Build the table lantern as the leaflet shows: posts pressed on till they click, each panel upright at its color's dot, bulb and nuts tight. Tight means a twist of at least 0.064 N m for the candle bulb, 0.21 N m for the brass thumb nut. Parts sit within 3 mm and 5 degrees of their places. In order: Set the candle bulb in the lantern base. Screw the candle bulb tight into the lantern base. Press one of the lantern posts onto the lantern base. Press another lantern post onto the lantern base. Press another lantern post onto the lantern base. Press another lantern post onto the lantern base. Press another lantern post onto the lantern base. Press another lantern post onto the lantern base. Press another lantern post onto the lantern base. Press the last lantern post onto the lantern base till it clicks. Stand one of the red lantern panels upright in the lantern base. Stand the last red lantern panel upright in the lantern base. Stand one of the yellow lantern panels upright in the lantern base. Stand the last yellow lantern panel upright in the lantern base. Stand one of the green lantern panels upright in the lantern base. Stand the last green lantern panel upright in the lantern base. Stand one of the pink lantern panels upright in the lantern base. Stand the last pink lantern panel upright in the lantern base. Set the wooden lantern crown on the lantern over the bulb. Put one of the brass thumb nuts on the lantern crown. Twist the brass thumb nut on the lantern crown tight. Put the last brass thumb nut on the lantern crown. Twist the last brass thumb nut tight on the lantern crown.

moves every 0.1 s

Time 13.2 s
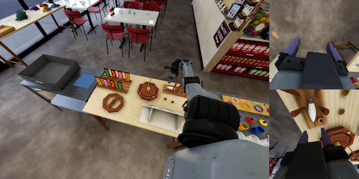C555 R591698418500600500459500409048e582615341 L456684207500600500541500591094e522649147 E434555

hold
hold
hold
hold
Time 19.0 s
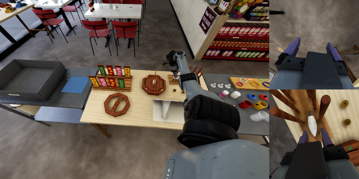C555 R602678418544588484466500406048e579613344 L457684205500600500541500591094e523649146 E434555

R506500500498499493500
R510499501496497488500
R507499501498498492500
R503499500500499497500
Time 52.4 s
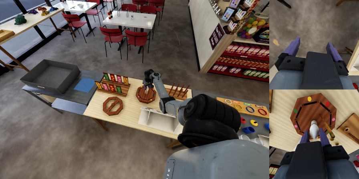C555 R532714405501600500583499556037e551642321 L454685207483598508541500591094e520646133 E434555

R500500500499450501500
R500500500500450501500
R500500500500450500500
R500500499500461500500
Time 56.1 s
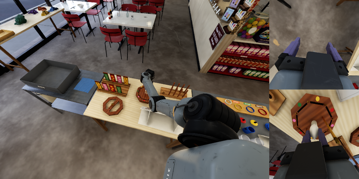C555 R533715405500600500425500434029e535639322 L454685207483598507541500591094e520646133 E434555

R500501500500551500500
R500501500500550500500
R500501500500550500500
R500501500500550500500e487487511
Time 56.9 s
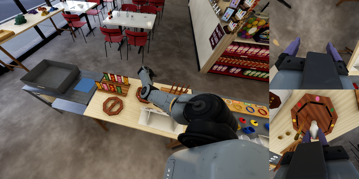C555 R532715405500600500432500574029e523626332 L454685207483598508541500591094e520646133 E434555

R500501500500517500500
R500501500500504500500
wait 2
R500501500500499500515
R500501500500499500508
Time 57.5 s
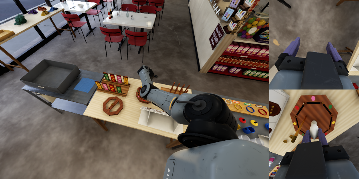C555 R532715405500600500439500580029e522625333 L454685207483598507541500591094e520646133 E434555

hold
hold
hold
R501499501
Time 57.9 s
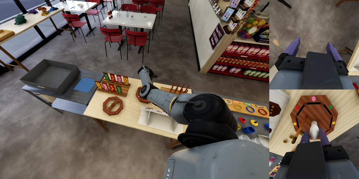C555 R532715405500600500439500579037e522625333 L454685207483598507541500591094e520646133 E434555

R501499501500487500500
R500500500500465500500
R500500500500450500500
R500500500500446500500
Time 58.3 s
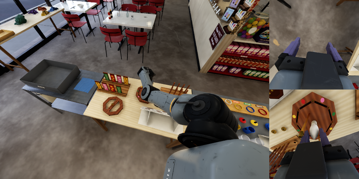C555 R533715405500600500410500544037e524628331 L454685206483598507541500591094e520646133 E434555

R500500500500446500500e513517487
R500501500500446501500
R500502499500446501500
R500500500500446500500
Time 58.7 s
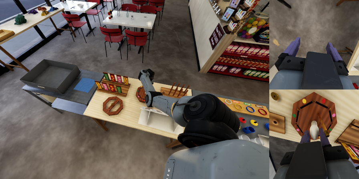C555 R533715405500600500407500463037e530635326 L454685207483598507541500591094e520646133 E434555

R500500500500446500500
R500500500500446501500
R500500500500446501500
R500500500500446500500
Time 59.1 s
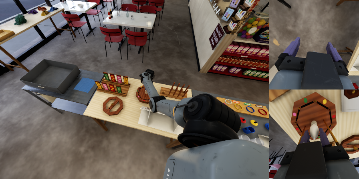C555 R533715405500600500466500406037e536640321 L454685207483598507541500591094e520646133 E434555

R500500500500447500500
R500500500500447501500
R500500500500446501500
R500500500500446501500
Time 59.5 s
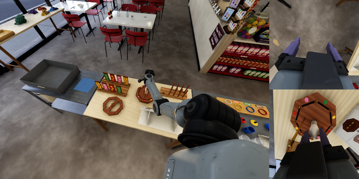C555 R532715405500600500547500412037e542643318 L454685207483598507541500591094e520646133 E434555

R500500500500447500500
R500500501500447500500
R500501500500446501500
R500500500500446501500e512498504
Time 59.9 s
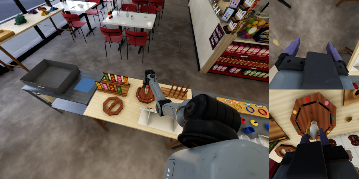C555 R532715405500600500597500476037e546644317 L454685207483598508541500591094e520646133 E434555

R500500500500446500500
R501500500500446500500
R500500500500447501500
R500500500499447500500
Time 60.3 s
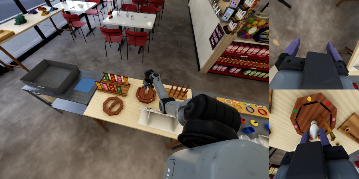C555 R533715405500600500583500556037e551642320 L454685206483598507541500591094e520646133 E434555

R500500500499446500500
R500499501500446501500
R500500500500446500500
R500500500500446500500
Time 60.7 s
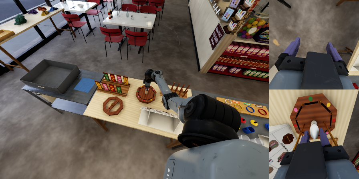C555 R532715405501600500513500599037e557637327 L455685207483598508541500591094e520646133 E434555

R500500500499447500500
R500500500499447500500
R500500500500459501500
R501500500500481501500
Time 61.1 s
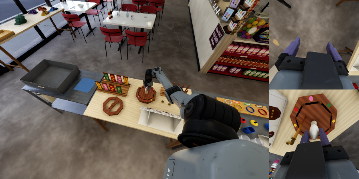C555 R533715405500600500442500581037e561631334 L454685207483598508541500591094e520646133 E434555

hold
hold
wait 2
R500500500500500500496
hold
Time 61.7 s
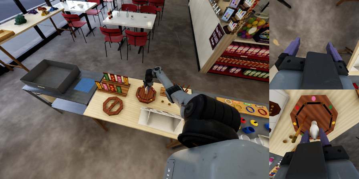C555 R533715405500600500439500579037e561631334 L454685207483598507541500591094e520646133 E434555

hold
hold
R500500500500500500496
hold
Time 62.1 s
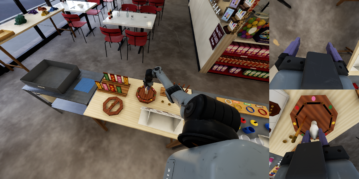C555 R533715405500600500439500579030e561631334 L454685207483598507541500591094e520646133 E434555

R500500500500500500496
hold
R500500500500504500500
R500500500500523500500e495508492
R500500500500544500500
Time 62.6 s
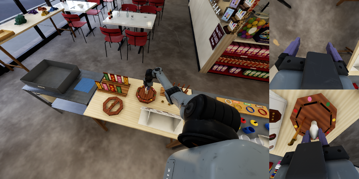C555 R533715405500600500460500592030e560632333 L454685207483598507541500591094e520646133 E434555

R500500500500553500500
R500500500500554500500
R500500500500554500500
R500500500500554500500
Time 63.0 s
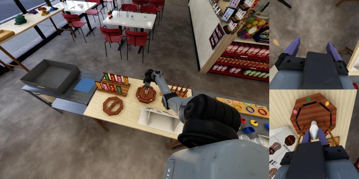C555 R533715405500600500541500591030e556638326 L454685207483598507541500591094e520646133 E434555

R500500500500554500506
R500500500500554500500
R500500499500554500500
R500501499500554500500
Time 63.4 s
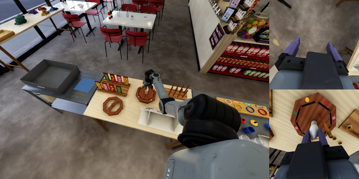C555 R533715405500600500595500530029e551642320 L454685207483598507541500591094e520646133 E434555

R500501500500554500500
R499501500500553500500
R499501500500553500506
R500501500500553501500
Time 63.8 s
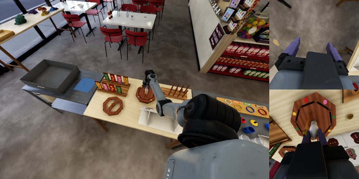C555 R533715405500600500586500450029e546644317 L454685207483598507541500591094e520646133 E434555

R500501500500554501500
R500501500500554500500
R500501500500554500500
R500501500500553500500
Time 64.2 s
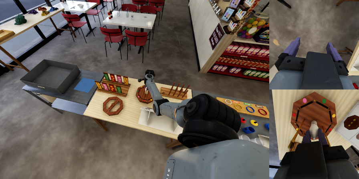C555 R533715405500600500520500402028e541643318 L454685207483598507541500591094e520646133 E434555

R500501500500553500500
R500501500500554500500
R500501500500554500500
R500501500500554499500e486491510
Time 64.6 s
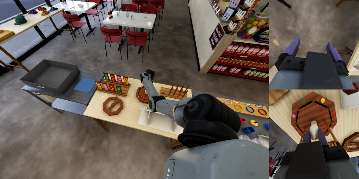C555 R533715405499600500441500419028e535639321 L454685207483598508541500591094e520646133 E434555

R500501500500553499500
R500501500500550500500
R500501500500531500500
hold
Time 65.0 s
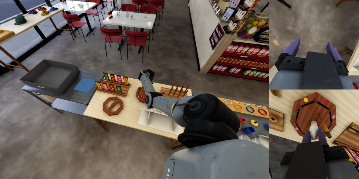C555 R532715405500600500406500466028e529635326 L454685207483598508541500591094e520646133 E434555

hold
hold
R501501500500523500506
R501501500500542500500
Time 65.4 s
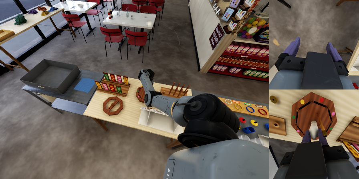C555 R532715405499600500401499488030e528633327 L454685207483598508541500591094e520646133 E434555

R501501500500531499506
R501501499500511499500
hold
R501501500500500500506
hold
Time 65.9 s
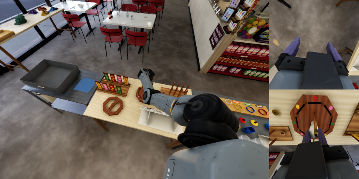C555 R532715405500600500400500507028e526631329 L454685207483598507541500591094e520646133 E434555

hold
R501501500500522500500
R501501500500542500500e494490508
R501501500500531499500
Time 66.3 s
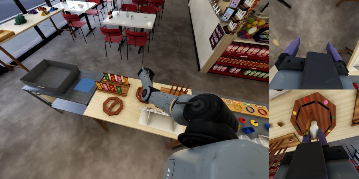C555 R533715405500600500410500543028e524629330 L454685207483598508541500591094e520646133 E434555

hold
hold
hold
R500501501500523500500
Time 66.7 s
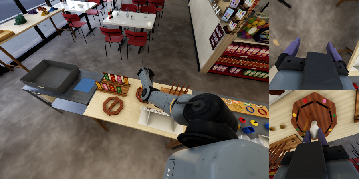C555 R533715405500600500414500551029e524628331 L454685207483598507541500591094e520646133 E434555

R500501501500542500500
R500501500500531500506
hold
R499502500500502500506
